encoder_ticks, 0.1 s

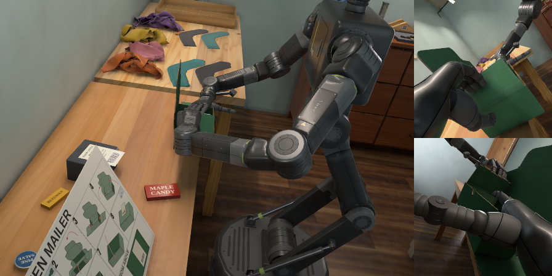R joints 21 30 -41 71 124 -58 -91, 393 -68 803, -5 66 -75, 25 74 63, 96, tips 122 1 40, 27 144 97, 4 153 102, -18 145 98, -36 129 78. L joints 37 47 -58 80 142 -57 -99, 422 123 901, 3 -64 -77, -4 77 -64, 54, tips 14 -12 124, 21 -81 125, 4 -81 125, -12 -81 122, -28 -84 109. Torso joints 374. Base. Camera 359 1249 1580, 1 -85 -53, -99 -9 13
2287,2390,1576,2853,3456,1383,1008,96,122,1,40,27,144,97,4,153,102,-18,145,98,-36,129,78,2473,2578,1388,2963,3663,1400,918,54,14,-12,124,21,-81,125,4,-81,125,-12,-81,122,-28,-84,109,374,0,0,2048

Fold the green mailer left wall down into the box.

2287,2384,1576,2838,3461,1375,1003,96,122,0,39,27,143,97,4,153,102,-18,144,98,-44,127,79,2468,2541,1382,2942,3645,1416,911,54,15,-12,124,21,-81,125,5,-82,125,-12,-82,122,-28,-84,109,373,0,0,2048
